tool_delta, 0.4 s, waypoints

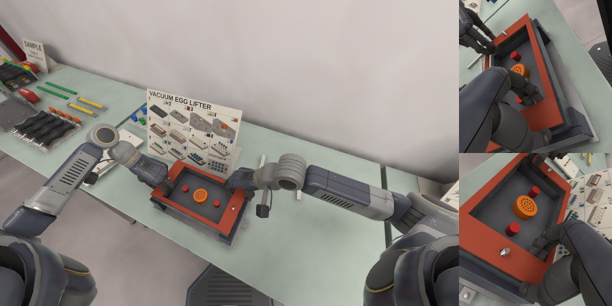R 33 556 249, 0 100 0, -90 0 43, 38, tips 15 20 124, 23 73 126, 7 73 125, -10 42 56, -22 41 51. L -241 555 273, 0 100 0, -95 0 32, 38, tips 15 -21 124, 23 -73 126, 6 -75 125, -10 -42 56, -22 -42 51. Base. Head 0 52. Camera 675, 0 79 61, 100 0 0

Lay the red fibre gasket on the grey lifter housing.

R500499515500500500485t500509499i499493499m500495499r500499500l500500500 L499500515500500500485t501491498i499507499m500503499r500500500l500500500 B500500500 E500499
